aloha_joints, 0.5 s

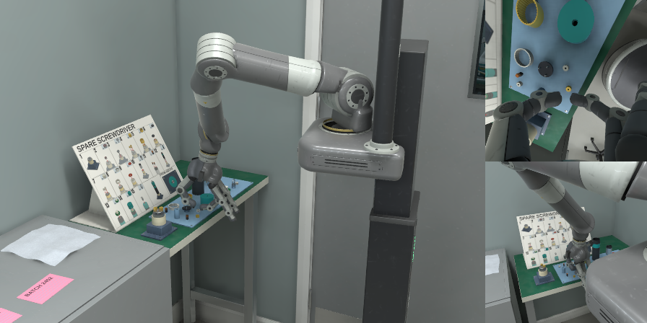R joints -37 69 -48 121 94 51 71, 536 -46 35, 21 3 -98, -97 -12 -21, 13, tips 0 -19 158, 30 125 157, 0 17 160, -30 124 157. Torso joints 852. Base. Camera -199 1776 899, 29 -90 -34, -95 -30 0
[-0.650, 1.201, -0.843, 2.109, 1.647, 0.899, 1.240, 0.08, 0.000, -0.019, 0.158, 0.030, 0.125, 0.157, 0.000, 0.017, 0.160, -0.030, 0.124, 0.157, 0.852, 0.000, 0.000, 0.000]

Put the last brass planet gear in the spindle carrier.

[-0.639, 1.232, -0.821, 2.090, 1.681, 0.895, 1.223, 0.08, 0.000, -0.019, 0.158, 0.030, 0.125, 0.157, 0.000, 0.017, 0.160, -0.030, 0.124, 0.157, 0.851, 0.000, 0.000, 0.000]
